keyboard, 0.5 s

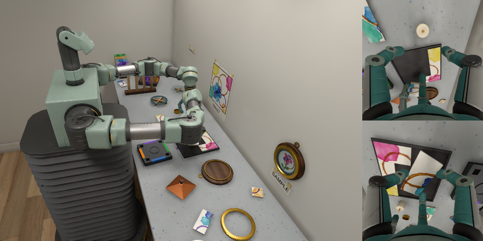R 103 791 954, 7 100 3, -100 7 -2, 63, tips 0 -41 147, 34 20 147, -34 19 147. L 100 754 1127, 10 99 4, 72 -10 68, 85, tips 0 51 147, 44 -25 146, -43 -25 147. Base. Camera 876, 3 59 81, 100 -6 0

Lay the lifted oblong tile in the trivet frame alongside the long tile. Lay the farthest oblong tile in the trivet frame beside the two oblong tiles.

R> d21 f30 w44 q15 l4 x15 L> a77 r42 w83 k2 q23
